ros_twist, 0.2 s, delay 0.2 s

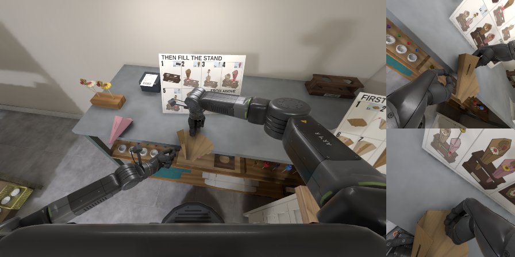R 470 4 12, -53 7 -84, 84 -11 -54, 0, tips 14 34 122, 23 46 123, 5 45 123, -10 41 58, -21 41 52. L 333 63 13, 8 -97 -24, -81 -20 56, 0, tips 33 -78 95, 29 -109 121, 5 -40 64, -9 -37 59, -22 -38 55. Base. Head 0 54. Camera 63 2 620, 59 0 -81, 0 -100 0

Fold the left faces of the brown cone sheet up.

right_twist: {linear: {x: 0.002, y: 0.001, z: -0.001}, angular: {x: 0.00, y: 0.00, z: 0.00}}
right_gripper: {position: 0.000}
right_thumb: {thumb_x: 0.018, thumb_y: 0.112, thumb_z: -0.069}
right_index: {index_x: -0.016, index_y: -0.057, index_z: -0.032}
right_middle: {middle_x: -0.001, middle_y: -0.051, middle_z: -0.036}
right_ring: {ring_x: 0.000, ring_y: 0.005, ring_z: -0.010}
right_little: {little_x: 0.000, little_y: 0.000, little_z: 0.000}
left_twist: {linear: {x: 0.002, y: 0.000, z: -0.001}, angular: {x: 0.00, y: 0.00, z: 0.00}}
left_gripper: {position: 0.000}
left_thumb: {thumb_x: 0.000, thumb_y: 0.000, thumb_z: 0.000}
left_index: {index_x: 0.000, index_y: 0.000, index_z: 0.000}
left_middle: {middle_x: 0.000, middle_y: 0.000, middle_z: 0.000}
left_ring: {ring_x: 0.000, ring_y: 0.000, ring_z: 0.000}
left_little: {little_x: 0.000, little_y: 0.000, little_z: 0.000}
cmd_vel: {linear: {x: 0.000, y: 0.000}, angular: {z: 0.00}}
head: {pan: 0.00, tilt: 0.00}
